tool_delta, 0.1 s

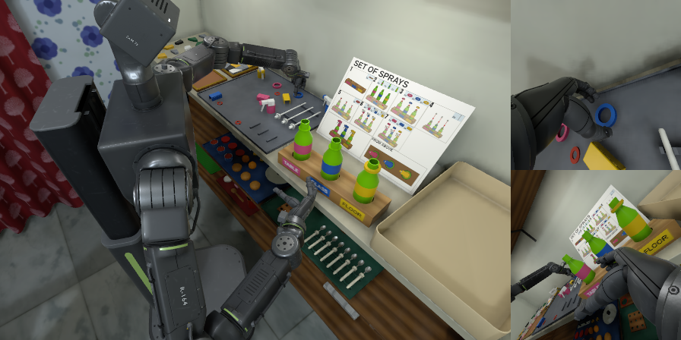R 80 633 561, -34 0 94, 94 0 34, 81, tips 13 -10 103, 18 89 104, 3 90 105, -11 90 102, -24 88 86. L 168 713 1205, 0 100 0, -48 0 -88, 56, tips 12 -5 104, 20 -73 105, 6 -73 105, -8 -33 55, -17 -33 50. Base. Camera 1569, -3 71 70, 100 4 0

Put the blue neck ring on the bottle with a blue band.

Rt500500500i500500500 L500500516500500500501t500501500i500500500m500500500r500500499l500500500 B500500500
